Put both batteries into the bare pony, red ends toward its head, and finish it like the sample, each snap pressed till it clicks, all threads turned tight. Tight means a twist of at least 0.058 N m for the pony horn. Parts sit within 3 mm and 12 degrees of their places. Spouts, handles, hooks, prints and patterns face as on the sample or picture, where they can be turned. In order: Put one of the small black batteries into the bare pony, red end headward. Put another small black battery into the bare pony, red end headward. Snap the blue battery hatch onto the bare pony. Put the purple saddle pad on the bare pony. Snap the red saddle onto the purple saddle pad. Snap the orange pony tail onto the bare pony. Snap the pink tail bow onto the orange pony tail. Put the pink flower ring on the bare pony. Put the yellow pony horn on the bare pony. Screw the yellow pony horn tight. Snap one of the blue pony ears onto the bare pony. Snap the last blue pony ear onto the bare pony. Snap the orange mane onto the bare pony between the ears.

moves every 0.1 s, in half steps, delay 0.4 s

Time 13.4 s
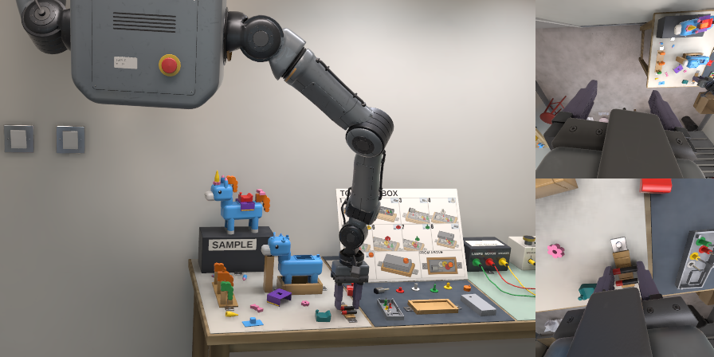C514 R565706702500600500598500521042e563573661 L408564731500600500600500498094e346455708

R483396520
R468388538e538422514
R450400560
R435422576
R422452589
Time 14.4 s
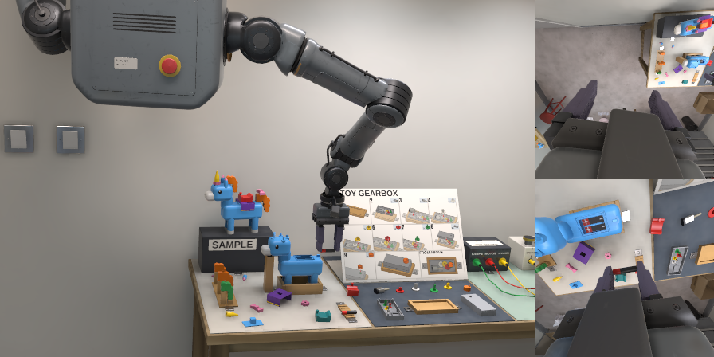C514 R544669728500600500598500521042e571559668 L408564731500600500600500498094e346456708

R491536511
R497520503
R502508501
R501506498
hold
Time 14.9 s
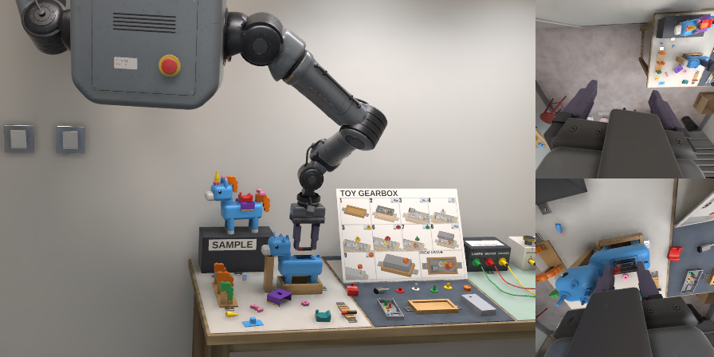C514 R535678738500600500598500521042e561573677 L408564731500600500600500498094e346456708

R500502500
R500502500
hold
hold
hold
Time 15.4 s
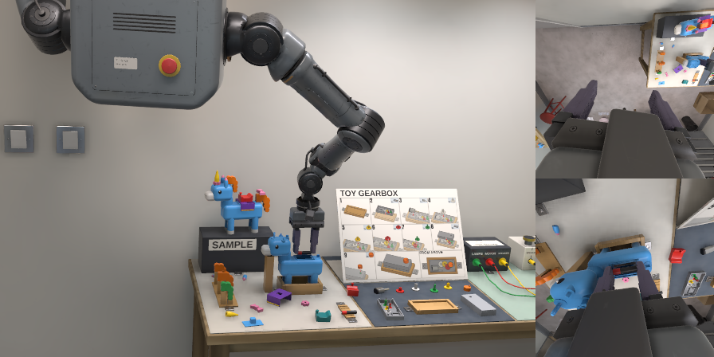C514 R535679738500600500598500521042e560574677 L408564731500600500600500498094e346456708

hold
R499504502500498500500
R499506502
R499508502
R500508500
R500508500
R500508500
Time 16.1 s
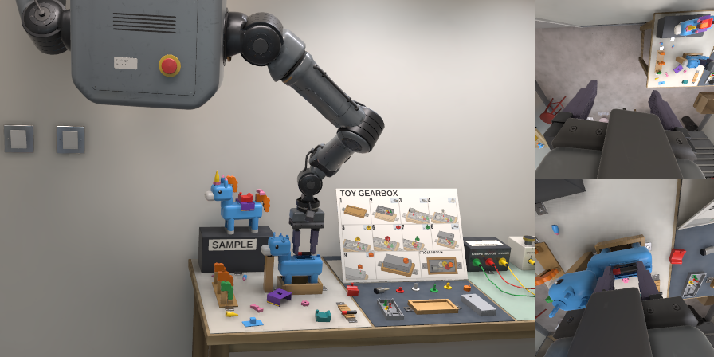C514 R535681738500600500598500522042e560574678 L408564731500600500600500498094e346456708

hold
hold
hold
R500500500500500500510
R500500500500500500507
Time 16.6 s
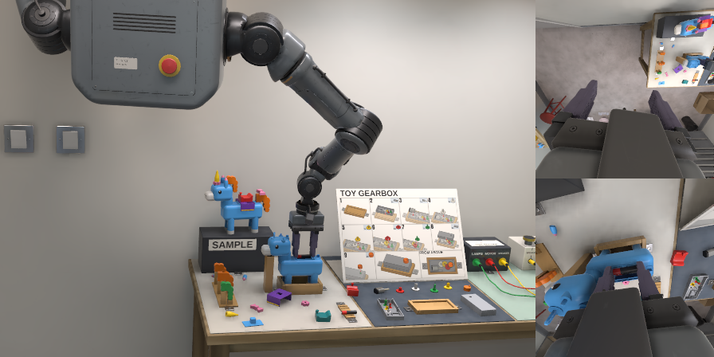C514 R535682738500600500598500522042e559575678 L408564731500600500600500498094e346456708

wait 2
R501500498497500497500
R501496493485500496500
R502490488471500494500
R502490488464500493500
R502492488467500493500e456506573
R499494492478500495500e473498551
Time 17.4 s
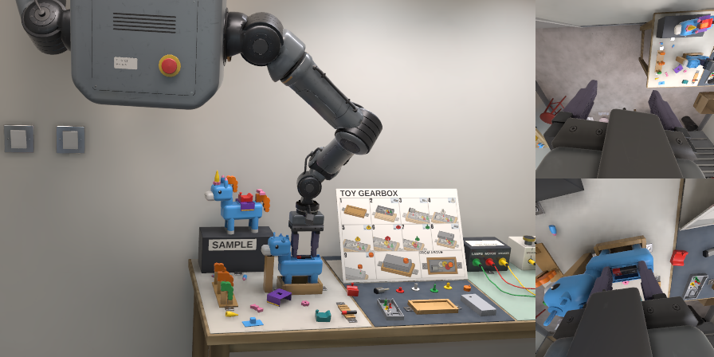C514 R535682737501600498598499522049e558576680 L408564731500600500600500498094e346456708

hold
hold
R500500497500500500464
R500500500
hold
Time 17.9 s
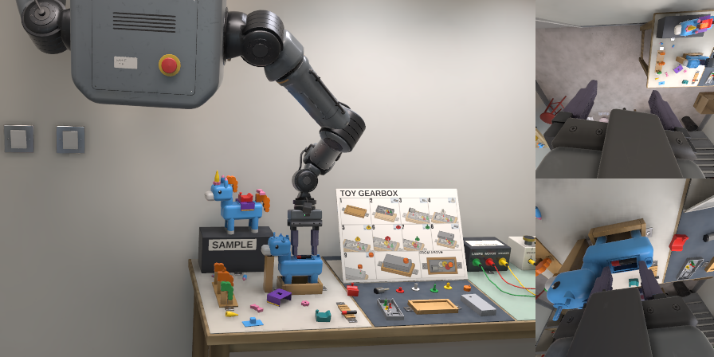C514 R535680735506596473598500522049e550577693 L408564731500600500600500498094e346455708

hold
hold
hold
hold
hold
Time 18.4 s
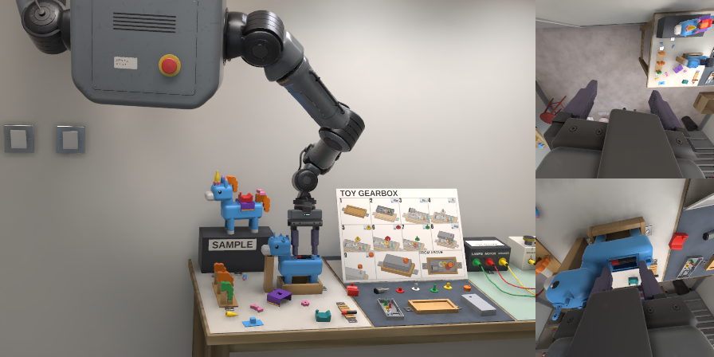C514 R535680735506596473598500522029e550577693 L408564731500600500600500498094e346455708

R500502500
R500506500
R500510500
R498512499
R497514497
R496518492500502497500
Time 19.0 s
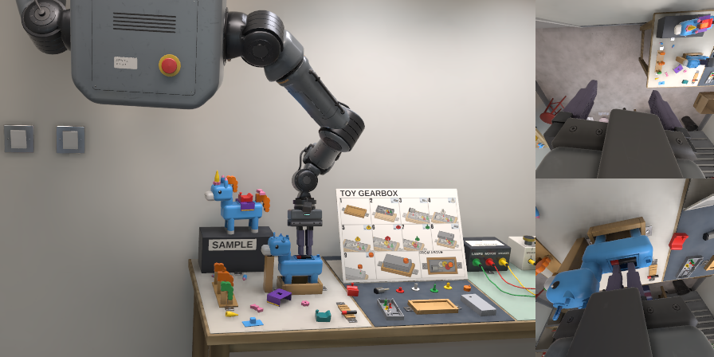C514 R535681735506596473598500522013e550578693 L408564731500600500600500498094e346455708

R496524486500504497500
R494524485
R494526485
R493526484498502499500
hold
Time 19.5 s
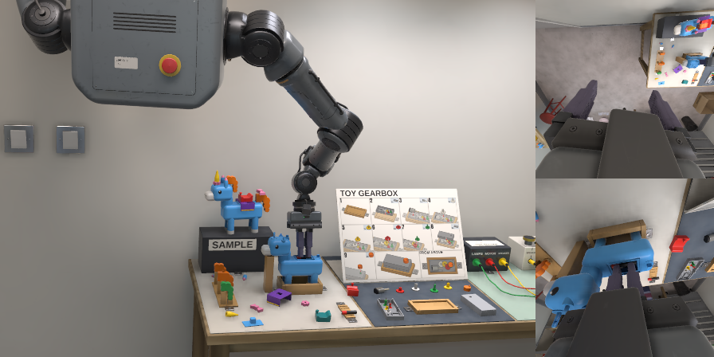C514 R535683735507596474598498520013e549579693 L408564731500600500600500498094e346455708

hold
R499512489497498500500
R501500493496496502500
R501486496
R505470497498498499540e517482501
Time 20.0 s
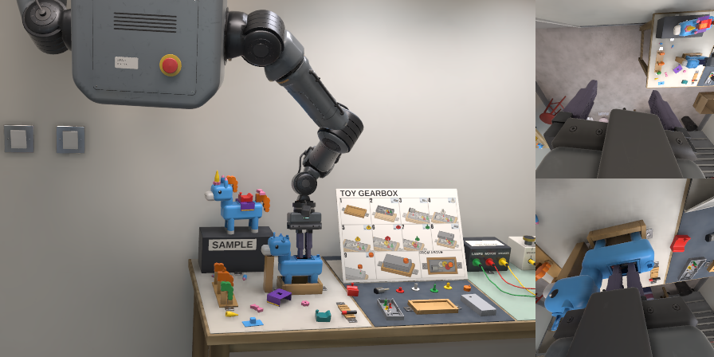C514 R535683735506597475598499519013e549579693 L409564731500600500600500498094e346455708

R524450494506500500540e550454484
R541440480513500503540e577434455
R564448446525500505540e600416406
R577464418532500509540e604392373
R579484397528498508533e582380384
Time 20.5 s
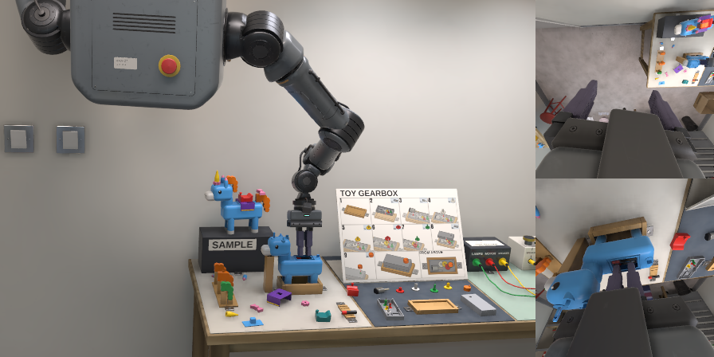C514 R537677734506597475598500521013e554574692 L408564731500600500600500498094e346456708

R574504397522498505500
R561534400513498503500
R556558406
R541576430
R524582453
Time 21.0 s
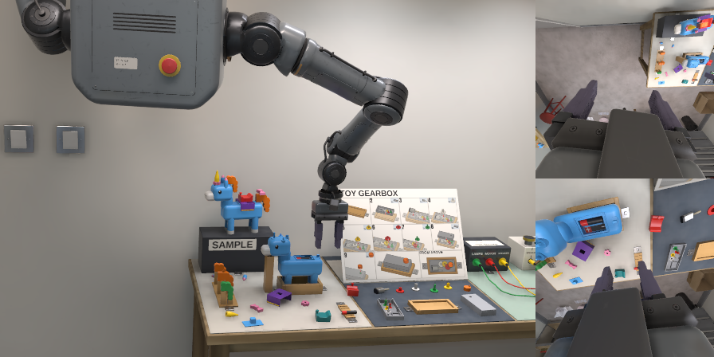C514 R556669713501600498598500522053e577547666 L408564731500600500600500498094e346455708

R512576473
R506562490
R503542497
R500524500
R500512500
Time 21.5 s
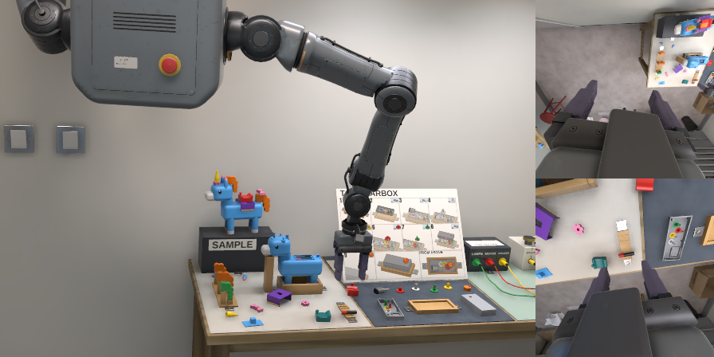C514 R565687696500600500597500523059e575552661 L408564731500600500600500498094e346455708

hold
hold
R500500500
hold
hold
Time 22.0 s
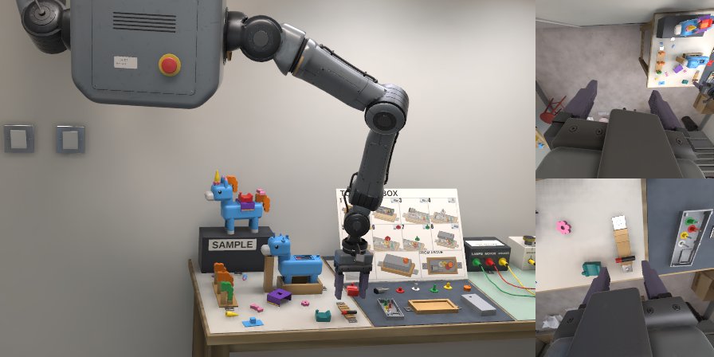C514 R566695695500600500597500523059e572558661 L408564731500600500600500498094e346455708

R500510500500502500500
R500518500
R500530500
R503536500500502500500
R500534500
R500528500
R502518501
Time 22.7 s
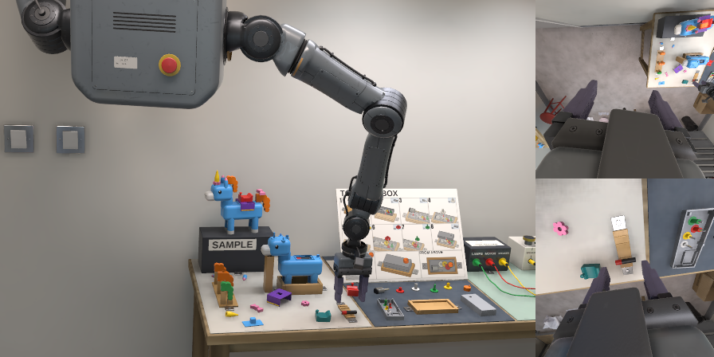C514 R566700695500600500598500522059e570562661 L408564731500600500600500498094e346455708

R502510501
R502504501
hold
hold
R500500500500500500477
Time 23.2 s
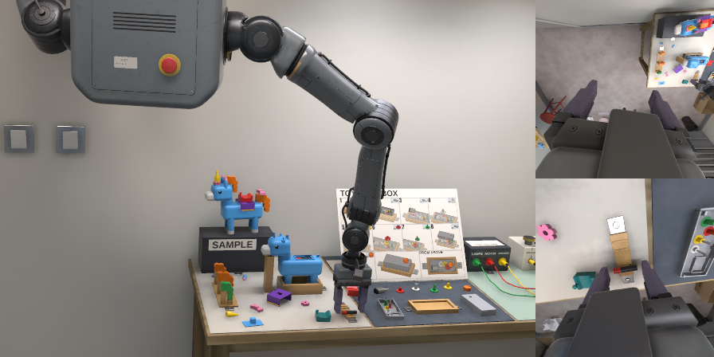C514 R566705695500600500598500521059e567568662 L408564731500600500600500498094e346455708

hold
hold
hold
hold
hold
R500500500500500500492
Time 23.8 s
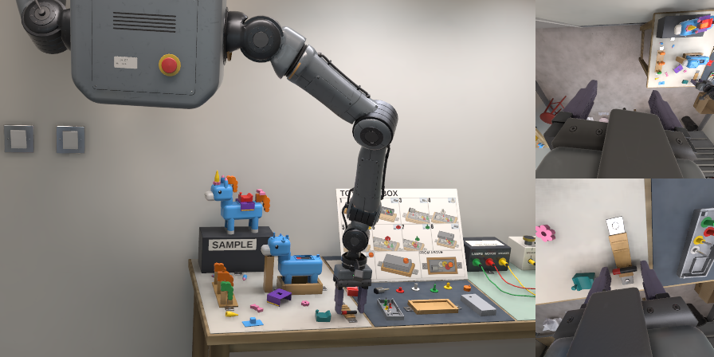C514 R566706695500600500598500521042e566568662 L408564731500600500600500498094e346455708

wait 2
R500486500
R500468500
R500438503
R494412510
R482392524
R467388543
R447404565
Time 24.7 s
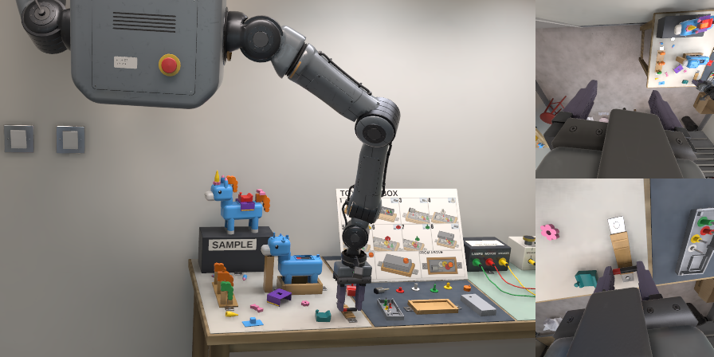C514 R566701695500600500598500521042e570562661 L408564731500600500600500498094e346455708

R433426585
R423452597e487532537
R419476602e474560549
R423502597
R435522584
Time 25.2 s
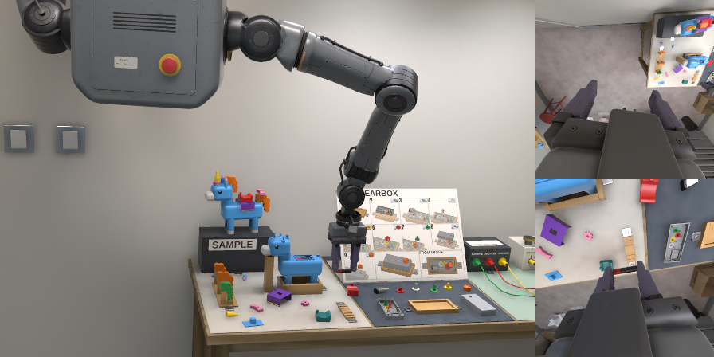C514 R557674707501600500598499521042e577547664 L408564731500600500600500498094e346455708

R454538558
R473544535
R488536514
R497520503
R501510498
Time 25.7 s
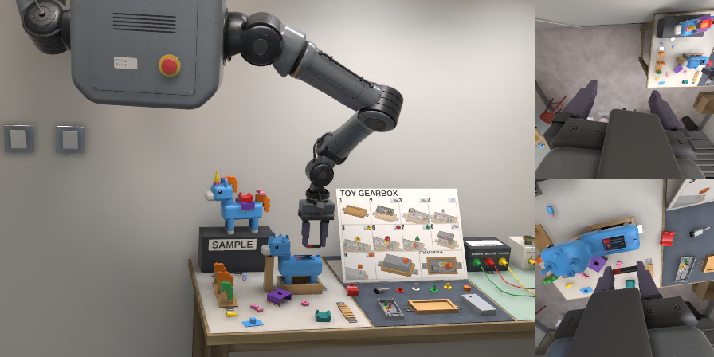C514 R538672732500600500598500521042e567565677 L408564731500600500600500498094e346455708

R501506498
R500504500
R500502500
R500502500
hold
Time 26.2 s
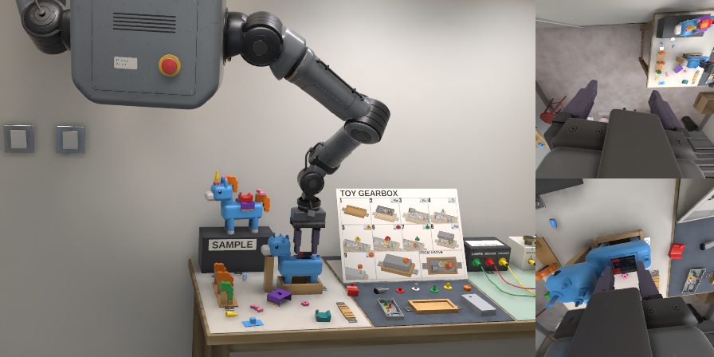C514 R536679734500600500598500521042e564569679 L408564731500600500600500498094e346456708

hold
hold
hold
R500504500
R500508500
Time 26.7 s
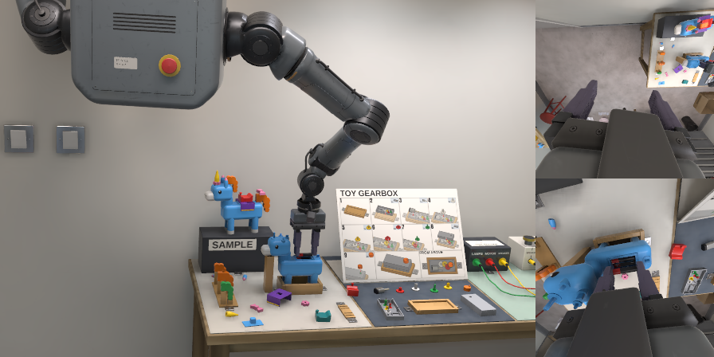C514 R536680734500600500598500521042e563569679 L408564731500600500600500498094e346456708

R498510499
R497508500
R500508500
R500506500
R500504500
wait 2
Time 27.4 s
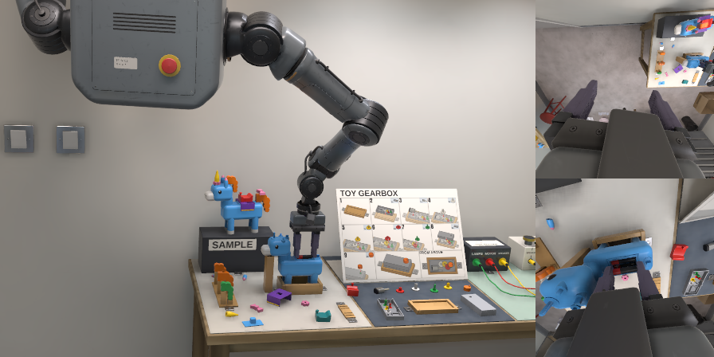C514 R535682734500600500598500521042e562570679 L408564731500600500600500498094e346456708

R500500500500500500510
R500500500500500500507
hold
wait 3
R500500500502500501500
R498496506516500503500
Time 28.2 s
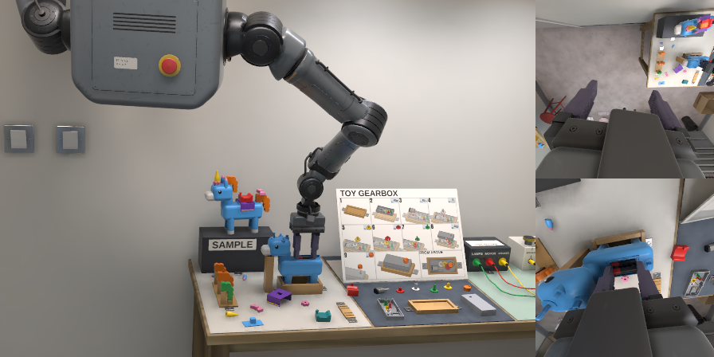C514 R535682734500600500598500521050e562570679 L408564731500600500600500498094e346456708

R497490510529500506500
R499490510535500508500
R500492513535500508500
R498494509523500504500
hold
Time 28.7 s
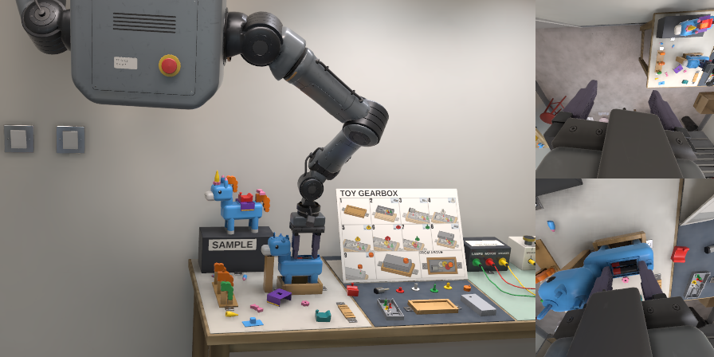C514 R535681735498599510598500521049e565568674 L408564731500600500600500498094e346456708

hold
R500502500502500501464
hold
hold
hold
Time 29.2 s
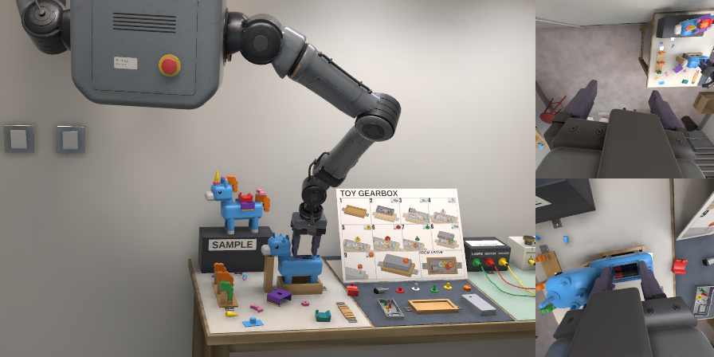C514 R535680737495596527598500521049e569564668 L408564731500600500600500498094e346456708

hold
hold
hold
R500504500
R500510500
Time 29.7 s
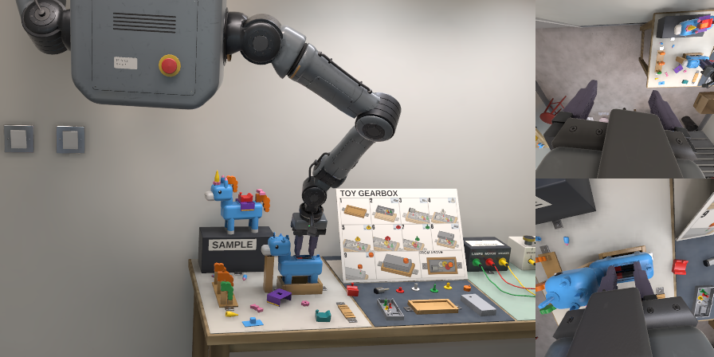C514 R535680737494596527598500521018e569564668 L408564731500600500600500498094e346456708

R500514497
R498514496498500499500
R496518489496500499500
R494520485496500499500
R496522481496500499500
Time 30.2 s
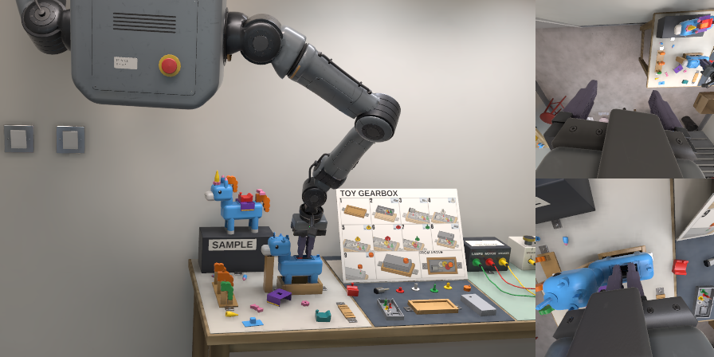C514 R535682737494596527598500521013e568565668 L408564731500600500600500498094e346455708

R495526478496500499500
R494524479
hold
hold
hold
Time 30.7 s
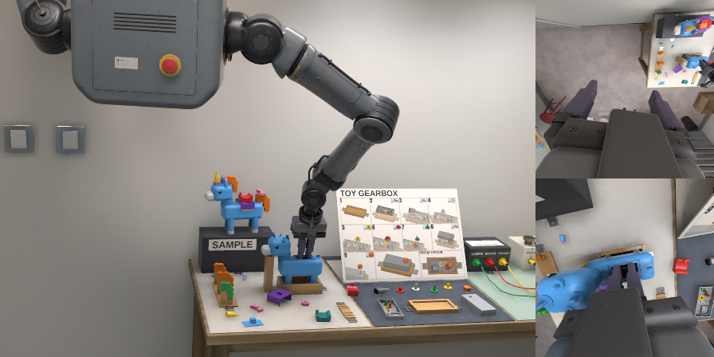C514 R535683736495596526598499521013e568566668 L409564731500600500600500498094e346455708

R495512493499498502500
R498498506502498501517
R499484507
R499466507
R500438500
